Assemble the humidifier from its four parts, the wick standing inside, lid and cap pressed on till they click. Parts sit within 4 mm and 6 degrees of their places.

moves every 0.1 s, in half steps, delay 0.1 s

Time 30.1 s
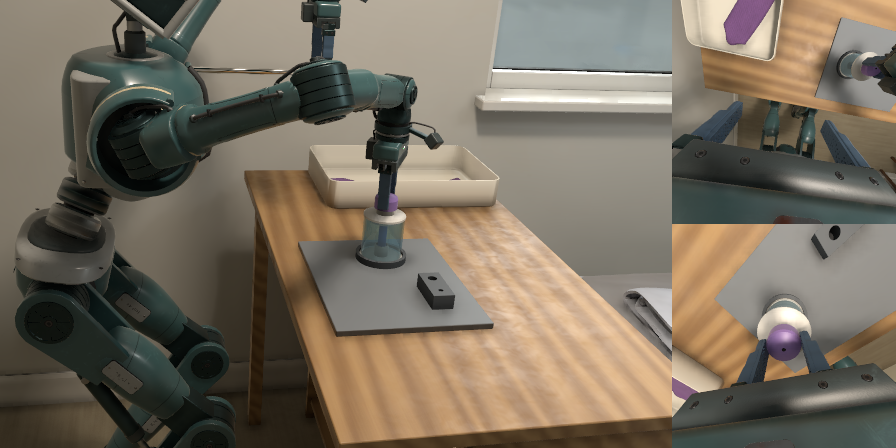C523 R533643618501600500474500403045e500574552 L497589671500600501519501402110e442547720

R500510498
R500506498
hold
hold
R500504498500500502518
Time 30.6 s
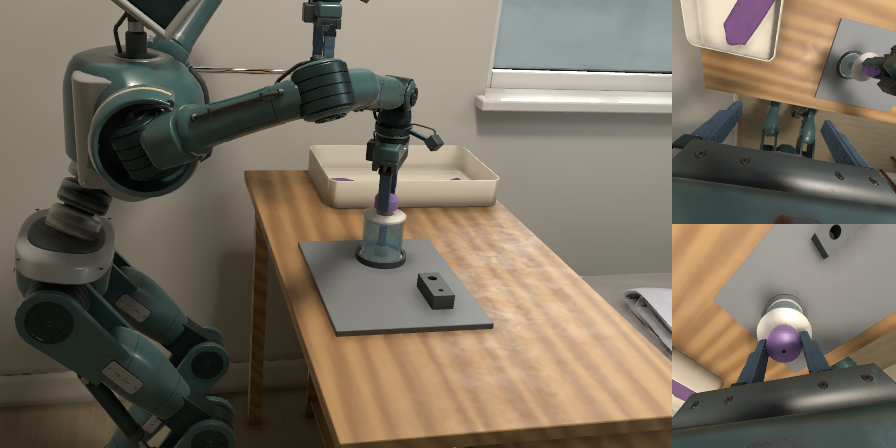C523 R534644618500600500474500403044e500573552 L498589671500600501519501402110e442548720

R500500498
R500498498500500500500
R500492500
R500474500
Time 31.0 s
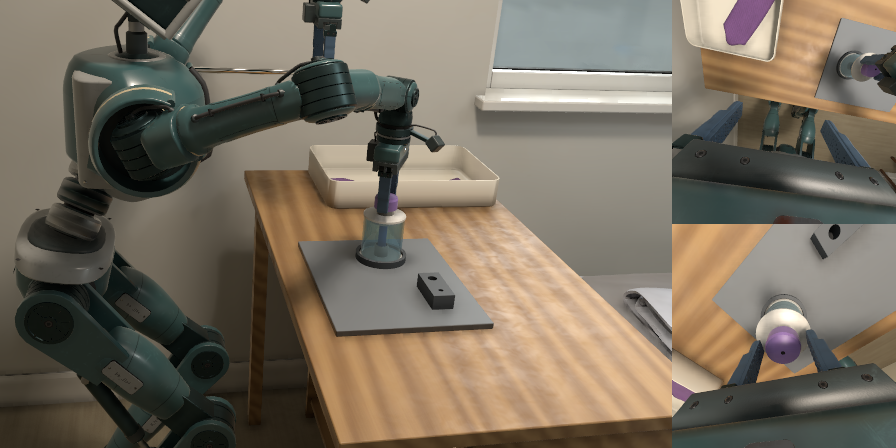C523 R534644617500600500474500404062e500573552 L498589671500600501519501402110e442548720

R500450500
R490424498
R480414496
R477426495
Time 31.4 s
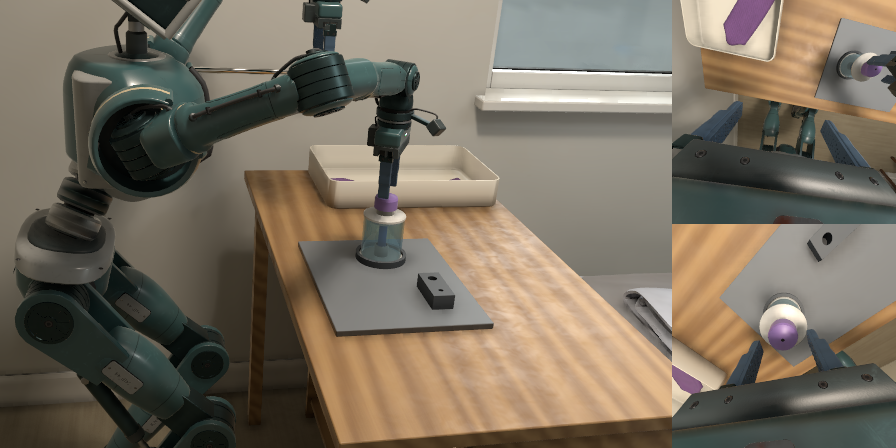C523 R533634617500600500474500404062e498570551 L498589671500600501519501402110e442548720

R478450497
R486474499
Re494490501
hold
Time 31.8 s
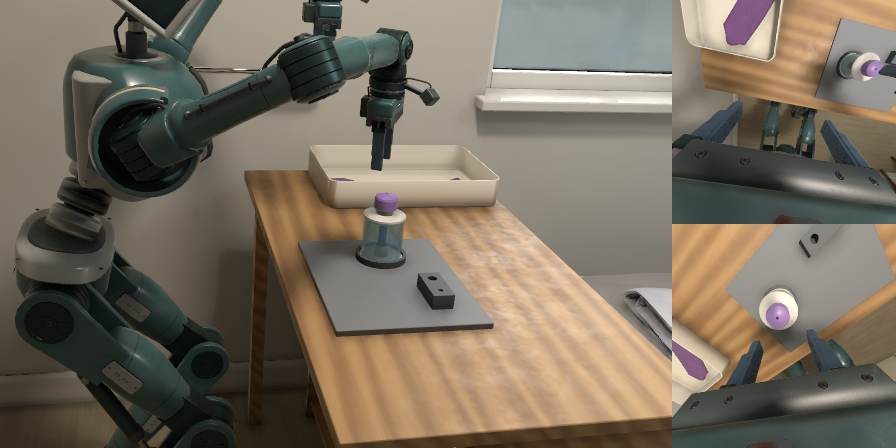C523 R529622617500600500474500404062e495565549 L498589671500600501519501402110e442548720

hold
hold
hold
hold
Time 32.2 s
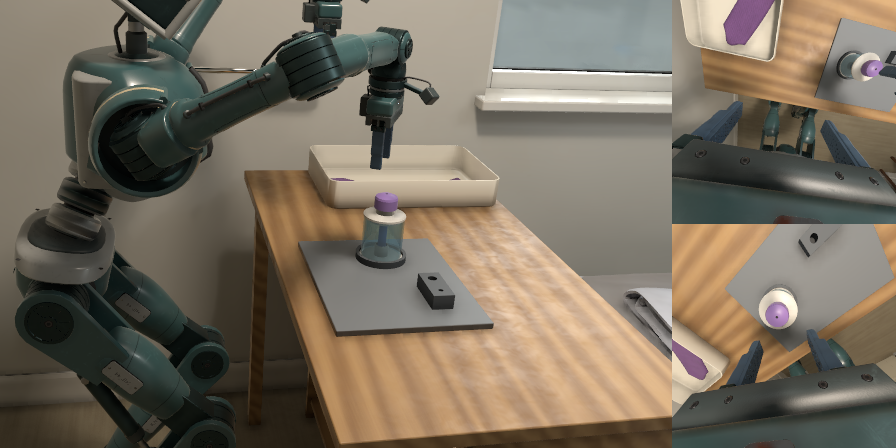C523 R529622617500600500474500404062e495564549 L498589671500600501519501402110e442548720

hold
hold
hold
hold
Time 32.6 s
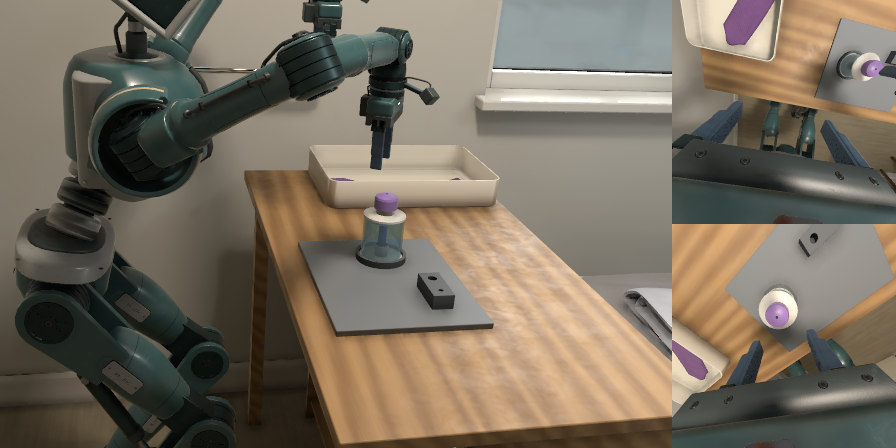C523 R529622617500600500474500404062e495564549 L498589671500600501519501402110e442548720

hold
hold
hold
hold
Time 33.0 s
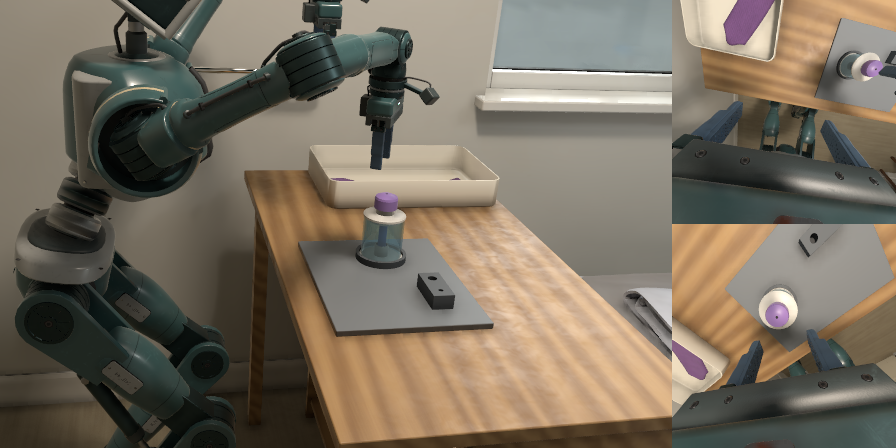C523 R529622617500600500474500404062e495564549 L498589671500600501519501402110e442548720

done
